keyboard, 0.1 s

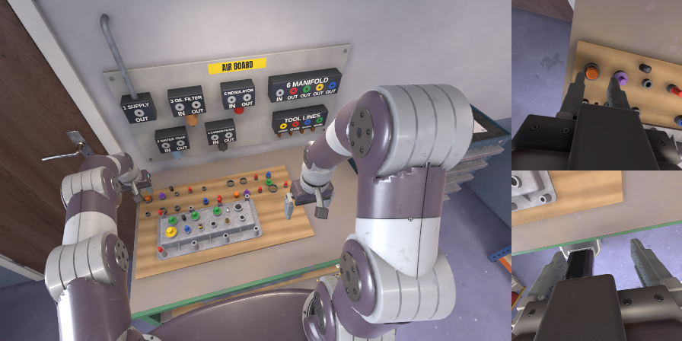R 142 601 361, 0 100 0, 97 0 23, 94. L -431 772 549, -6 97 23, 96 -1 29, 34. Base. Camera 852, 0 76 65, 100 0 0

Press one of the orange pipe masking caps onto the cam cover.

L> a1 f7 w1
